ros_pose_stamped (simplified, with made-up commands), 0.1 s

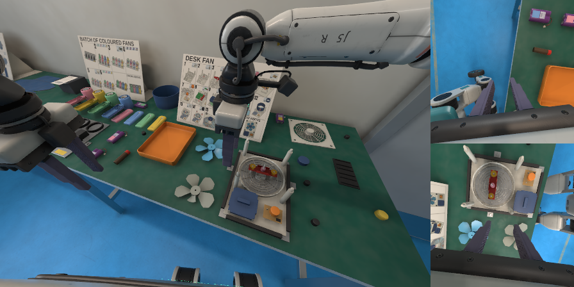R 410 -19 142, -1 0 -100, -97 26 1, 58. L 316 327 135, 0 1 -100, 100 1 0, 40. Base. Head 4 46. Camera 150 6 445, 69 5 -72, 7 -100 0
right_pose: {position: {x: 0.4097, y: -0.0186, z: 0.1424}, orientation: {x: 0.608, y: -0.794, z: -0.002, w: 0.005}}
right_gripper: {position: 0.0578}
left_pose: {position: {x: 0.3159, y: 0.3272, z: 0.1352}, orientation: {x: -0.705, y: -0.709, z: -0.001, w: 0.004}}
left_gripper: {position: 0.0398}
base: {forward: 0.0000, left: 0.0000, turn_left: 0.000}
head: {pan: 0.070, tilt: 0.803}

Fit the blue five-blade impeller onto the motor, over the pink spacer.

right_pose: {position: {x: 0.4620, y: 0.0079, z: 0.1403}, orientation: {x: 0.608, y: -0.794, z: 0.000, w: 0.002}}
left_pose: {position: {x: 0.3158, y: 0.3272, z: 0.1348}, orientation: {x: -0.705, y: -0.709, z: 0.000, w: 0.003}}
base: {forward: 0.0002, left: 0.0000, turn_left: 0.000}
head: {pan: 0.068, tilt: 0.803}
